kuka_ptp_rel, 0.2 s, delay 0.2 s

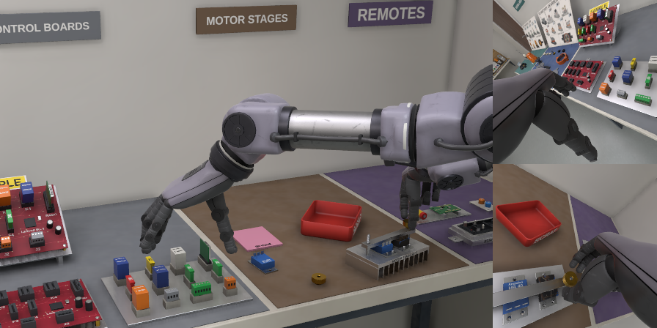R joints -19 6 90 -32 -72 98, 280 -414 943, 1 1 -100, 9 -100 -1, 36, tips 15 21 125, 23 73 125, 5 72 125, -11 40 66, -27 38 59. L joints 30 -17 54 157 49 -167, 622 -17 1035, 0 0 -100, -100 0 0, 96, tips 15 12 123, 26 -105 124, 5 -106 125, -16 -106 122, -40 -102 103. Torso joints 739. Base. Camera 386 926 1483, 16 -94 -32, -99 -17 2

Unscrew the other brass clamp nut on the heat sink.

R: PTP_REL {A1 6.27, A2 1.77, A3 -4.96, A4 10.15, A5 -11.97, A6 18.85}
R: GRIP(36.3)
L: PTP_REL {A1 -0.06, A2 0.01, A3 0.08, A4 0.01, A5 0.03, A6 -0.04}
